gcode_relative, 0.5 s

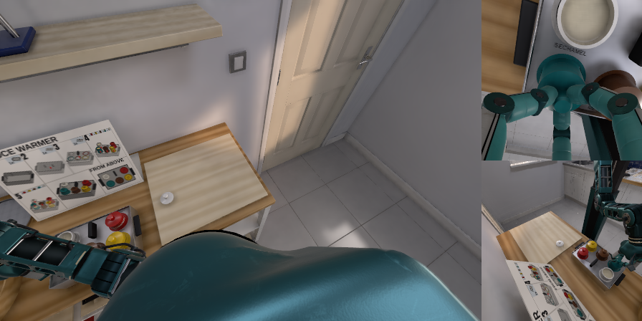R 403 456 978, -3 -3 -100, -24 -97 4, 11, tips 0 -14 152, 13 7 152, -12 7 152. Base. Camera 95 -32 1606, 52 -26 -82, -45 -89 0

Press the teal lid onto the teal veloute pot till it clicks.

G91 G1 X0.1 Y-0.3 Z-7.8 A-0.2 B-0.4 C0.0 S13.3
M100 (thumb) 0.0 -24.1 14.0
M100 (index) 35.3 15.7 26.2
M100 (middle) -36.4 15.7 27.2
